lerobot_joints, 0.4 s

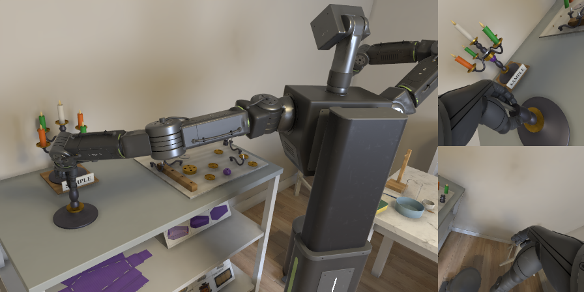R joints -9 128 16 118 99 -47 46, 482 -300 1184, 0 0 -100, 100 0 0, 81, tips 13 -10 103, 18 89 104, 3 90 105, -11 90 102, -24 88 86. L joints 106 112 -119 50 127 -53 -60, 196 778 939, -2 -1 -100, -97 -26 2, 20, tips 14 -24 104, 20 -57 105, 5 -55 105, -9 -36 47, -18 -35 43. Torso joints 769. Base. Camera -803 594 1543, 87 -25 -42, -24 -97 9
{"right_j1.pos": -9.4, "right_j2.pos": 127.9, "right_j3.pos": 15.6, "right_j4.pos": 118.5, "right_j5.pos": 98.7, "right_j6.pos": -46.6, "right_j7.pos": 45.8, "right_grip.pos": 100, "right_thumb_x.pos": 12.5, "right_thumb_y.pos": -10.4, "right_thumb_z.pos": 103.3, "right_index_x.pos": 17.7, "right_index_y.pos": 89.0, "right_index_z.pos": 104.3, "right_middle_x.pos": 3.3, "right_middle_y.pos": 89.6, "right_middle_z.pos": 105.3, "right_ring_x.pos": -10.5, "right_ring_y.pos": 89.9, "right_ring_z.pos": 102.2, "right_little_x.pos": -23.7, "right_little_y.pos": 87.8, "right_little_z.pos": 85.8, "left_j1.pos": 106.1, "left_j2.pos": 111.6, "left_j3.pos": -119.3, "left_j4.pos": 50.0, "left_j5.pos": 126.6, "left_j6.pos": -53.1, "left_j7.pos": -60.3, "left_grip.pos": 25, "left_thumb_x.pos": 14.1, "left_thumb_y.pos": -23.6, "left_thumb_z.pos": 104.0, "left_index_x.pos": 20.3, "left_index_y.pos": -57.0, "left_index_z.pos": 105.2, "left_middle_x.pos": 5.3, "left_middle_y.pos": -54.9, "left_middle_z.pos": 105.1, "left_ring_x.pos": -8.7, "left_ring_y.pos": -35.9, "left_ring_z.pos": 47.3, "left_little_x.pos": -18.3, "left_little_y.pos": -35.4, "left_little_z.pos": 43.0, "t1.pos": 768.6, "forward.pos": 0.0, "left.pos": 0.0, "turn_left.pos": 0.0}

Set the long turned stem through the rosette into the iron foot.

{"right_j1.pos": -9.4, "right_j2.pos": 127.8, "right_j3.pos": 15.5, "right_j4.pos": 118.5, "right_j5.pos": 98.7, "right_j6.pos": -46.6, "right_j7.pos": 45.7, "right_grip.pos": 100, "right_thumb_x.pos": 12.5, "right_thumb_y.pos": -10.3, "right_thumb_z.pos": 103.3, "right_index_x.pos": 17.8, "right_index_y.pos": 89.0, "right_index_z.pos": 104.3, "right_middle_x.pos": 3.3, "right_middle_y.pos": 89.6, "right_middle_z.pos": 105.3, "right_ring_x.pos": -10.6, "right_ring_y.pos": 89.9, "right_ring_z.pos": 102.2, "right_little_x.pos": -23.7, "right_little_y.pos": 87.8, "right_little_z.pos": 85.8, "left_j1.pos": 94.7, "left_j2.pos": 115.1, "left_j3.pos": -114.1, "left_j4.pos": 62.3, "left_j5.pos": 120.0, "left_j6.pos": -40.0, "left_j7.pos": -37.5, "left_grip.pos": 33, "left_thumb_x.pos": 14.1, "left_thumb_y.pos": -19.3, "left_thumb_z.pos": 104.2, "left_index_x.pos": 20.3, "left_index_y.pos": -60.2, "left_index_z.pos": 105.4, "left_middle_x.pos": 5.2, "left_middle_y.pos": -57.5, "left_middle_z.pos": 105.4, "left_ring_x.pos": -8.9, "left_ring_y.pos": -35.2, "left_ring_z.pos": 46.9, "left_little_x.pos": -18.0, "left_little_y.pos": -35.4, "left_little_z.pos": 43.0, "t1.pos": 768.5, "forward.pos": -0.1, "left.pos": 0.0, "turn_left.pos": 0.0}
